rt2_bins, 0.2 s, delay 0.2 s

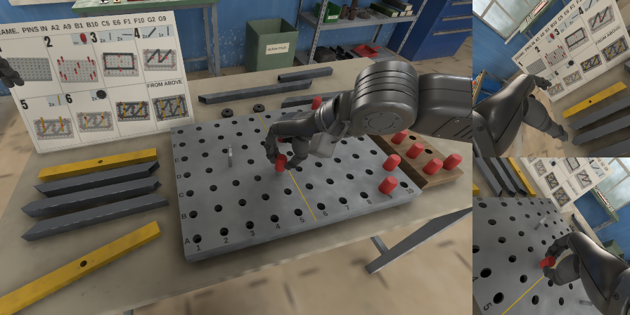R 450 -97 85, 1 2 -100, 70 71 2, 16, tips 15 32 123, 24 63 125, 7 62 125, -10 42 56, -22 42 50. L 458 389 232, 0 0 -100, -96 -29 0, 96, tips 15 12 123, 23 -106 124, 6 -106 125, -10 -41 66, -22 -39 60. Base. Head 0 41. Camera 142 1 439, 67 0 -75, 0 -100 0

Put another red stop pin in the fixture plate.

0 128 128 122 128 128 128 252 128 128 128 128 128 128 128 128 128 128 128 128 128 128 128 128 128 128 128 128 128 0 128 128 128 128 128 128 128 128 128 128 128 128 128 128 128 128 128 128 128 128
